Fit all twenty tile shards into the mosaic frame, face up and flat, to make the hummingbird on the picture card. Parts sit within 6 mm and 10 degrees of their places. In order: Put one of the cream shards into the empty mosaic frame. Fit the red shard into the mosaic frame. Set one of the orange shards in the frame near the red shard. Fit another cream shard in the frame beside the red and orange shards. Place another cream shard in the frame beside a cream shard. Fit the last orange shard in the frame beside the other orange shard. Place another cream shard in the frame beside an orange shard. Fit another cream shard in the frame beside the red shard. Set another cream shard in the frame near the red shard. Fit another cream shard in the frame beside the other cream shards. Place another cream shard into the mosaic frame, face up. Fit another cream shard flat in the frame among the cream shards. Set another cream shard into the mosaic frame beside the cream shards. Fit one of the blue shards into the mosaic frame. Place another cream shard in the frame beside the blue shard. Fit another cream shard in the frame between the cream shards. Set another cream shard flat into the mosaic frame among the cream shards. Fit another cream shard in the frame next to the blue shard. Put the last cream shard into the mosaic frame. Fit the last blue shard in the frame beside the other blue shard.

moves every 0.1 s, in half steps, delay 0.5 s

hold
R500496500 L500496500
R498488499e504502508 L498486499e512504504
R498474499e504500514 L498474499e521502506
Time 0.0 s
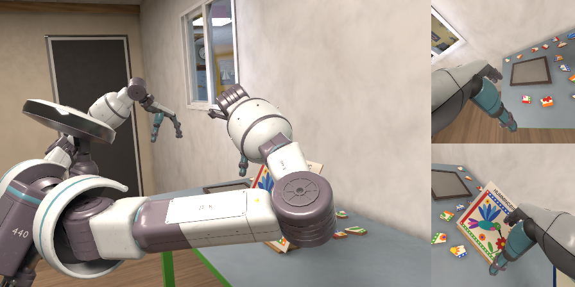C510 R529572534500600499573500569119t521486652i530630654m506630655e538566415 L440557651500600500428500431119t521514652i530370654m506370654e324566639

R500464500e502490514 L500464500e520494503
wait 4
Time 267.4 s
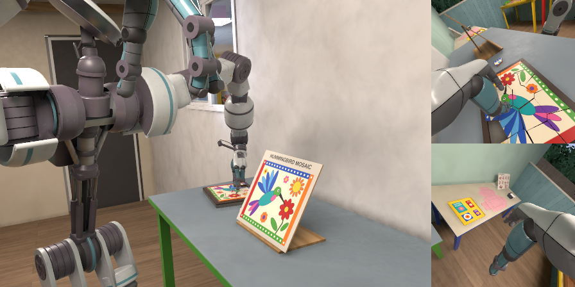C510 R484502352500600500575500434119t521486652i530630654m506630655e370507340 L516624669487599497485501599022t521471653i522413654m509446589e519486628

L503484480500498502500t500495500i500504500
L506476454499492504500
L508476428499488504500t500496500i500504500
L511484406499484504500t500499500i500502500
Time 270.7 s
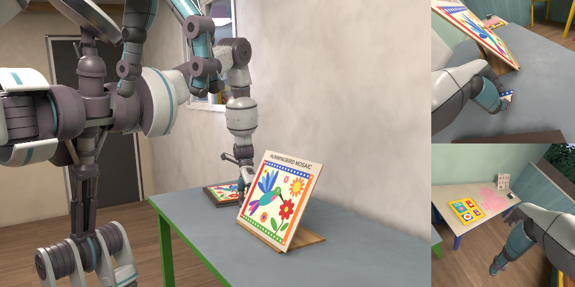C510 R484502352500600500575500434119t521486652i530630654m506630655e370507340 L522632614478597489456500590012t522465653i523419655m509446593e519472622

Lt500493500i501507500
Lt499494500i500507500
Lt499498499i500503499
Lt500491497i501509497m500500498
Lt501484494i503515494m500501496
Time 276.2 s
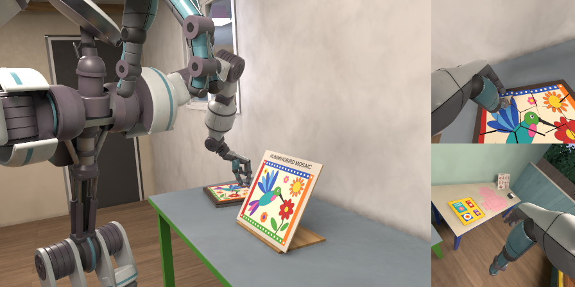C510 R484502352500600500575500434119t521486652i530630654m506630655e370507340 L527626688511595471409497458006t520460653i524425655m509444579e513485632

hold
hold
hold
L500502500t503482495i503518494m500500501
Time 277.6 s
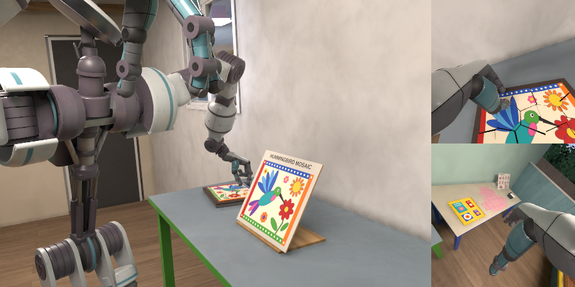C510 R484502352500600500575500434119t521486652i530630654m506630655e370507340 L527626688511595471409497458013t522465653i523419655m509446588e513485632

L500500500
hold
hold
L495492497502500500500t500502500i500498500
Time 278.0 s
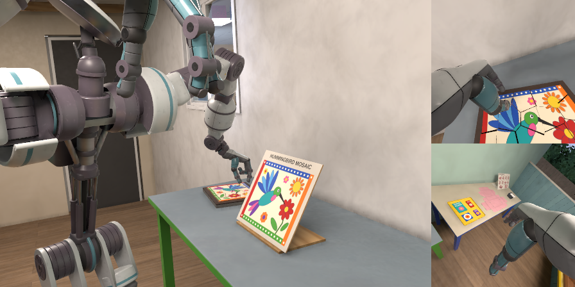C510 R484503352500600500575500434119t521486652i530630654m506630655e370507340 L527623688511595471410497458014t521466653i523418655m509446591e512483632

L486480491504500501500t500505500i499494500
L465464482507500504500t500509500i499491500
L445450471513500505500t500511500i499490500
L429440461519500506500t500511500i499490500
L418436455521500509500t500511500i499489500
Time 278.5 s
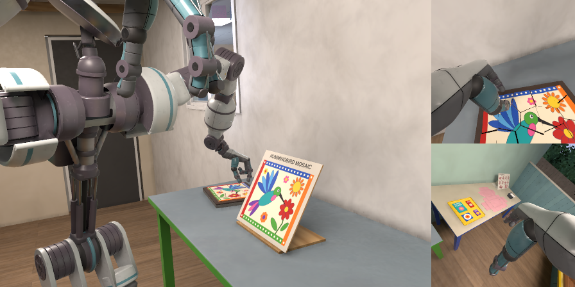C510 R484503352500600500575500434119t521486652i530630654m506630655e370507340 L527623688511595471409497458014t521466653i523418655m509446592e512483632

L414434454519500508500t500511500i500489500
L418432457519500508500t500511500i500489500
L429432461517500508500t500511500i500489500
L444434469513502507500t500511500i500489500
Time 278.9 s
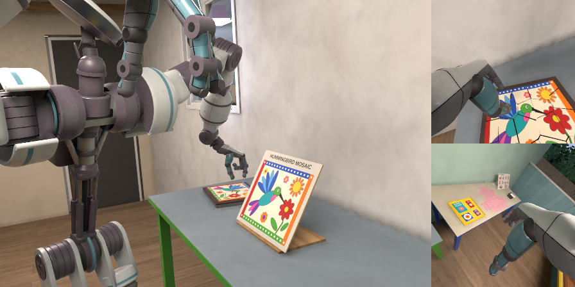C510 R484502352499600500575500434119t521486652i530630654m506630655e370507340 L518615684508597479410498457030t521476653i522407655m509446593e510473629

L462438479507502506500t500511500i500489500
L478446489503500503500t500512500i500490500
L491462496t500511500i500490499
L498476502t500510499i500491498
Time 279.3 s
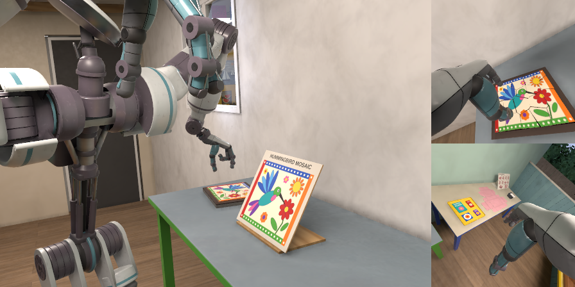C510 R484503352500600500575500434119t521486652i530630654m506630655e370507340 L498599674503600496410501457053t521492653i521391655m509446593e506451619

L500488502t500507498
hold
hold
hold
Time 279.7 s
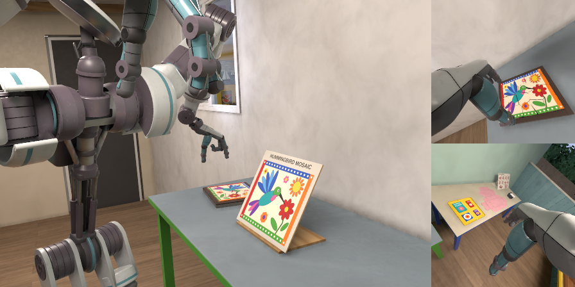C510 R484503352500600500575500434119t521486652i530630654m506630655e370507340 L492587671501600501410501457076t521507653i521376655m509446593e505442612

hold
hold
hold
hold
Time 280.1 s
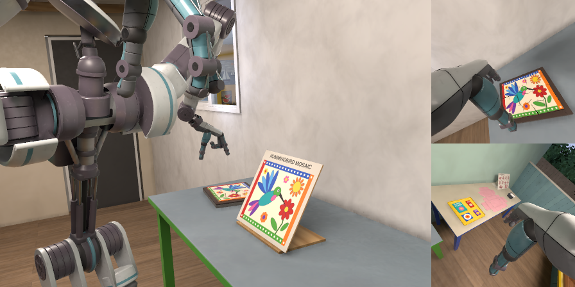C510 R484502352500600500575500434119t521486652i530630654m506630655e370507340 L492586671500600500410500457085t521514652i521372653m509446593e505441611

hold
hold
hold
hold
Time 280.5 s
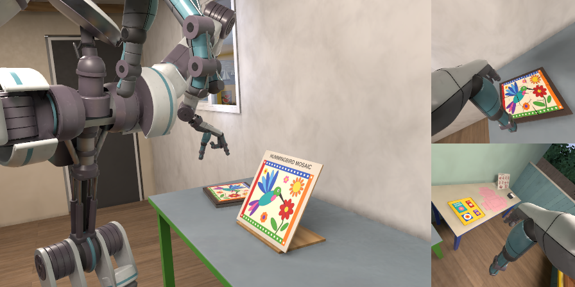C510 R484503352500600500575500434119t521486652i530630654m506630655e370507340 L492586671500600500410500457085t521514651i521372653m509446593e505441611

hold
hold
hold
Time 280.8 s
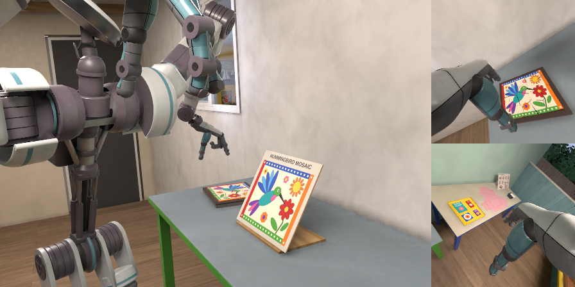C510 R484503352500600500575500434119t521486652i530630654m506630655e370507340 L492586671500600500410500457085t521514651i521372653m509446593e505441611

hold
hold
hold
hold
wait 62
done
